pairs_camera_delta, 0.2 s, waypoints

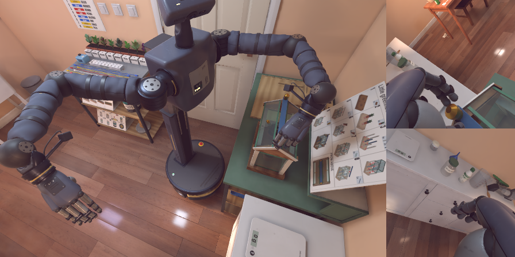R -330 220 565, 8 61 79, 77 47 -44, 96, tips 15 -12 123, 21 106 124, 4 106 125, -13 107 122, -28 104 102. L 349 49 726, 3 59 81, 72 -58 39, 32, tips 15 -23 124, 24 -70 125, 7 -71 126, -10 -40 66, -22 -39 59. Base. Camera 913, -8 -61 -79

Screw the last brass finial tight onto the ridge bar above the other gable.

R: position x=-2 y=+2 z=+1 rotation rx=+0.0 ry=+0.2 rz=+0.0 thumb thumb_x=+0 thumb_y=+0 thumb_z=+0 index index_x=+0 index_y=+0 index_z=+0 ring ring_x=+0 ring_y=+0 ring_z=+0 | L: position x=-3 y=+1 z=-1 rotation rx=-2.2 ry=-13.8 rz=-17.2 grip=+1 thumb thumb_x=-1 thumb_y=+0 thumb_z=+0 ring ring_x=+0 ring_y=+0 ring_z=+0 little little_x=+0 little_y=+0 little_z=-1 | base forward=+0 left=+0 turn_left=+0.0
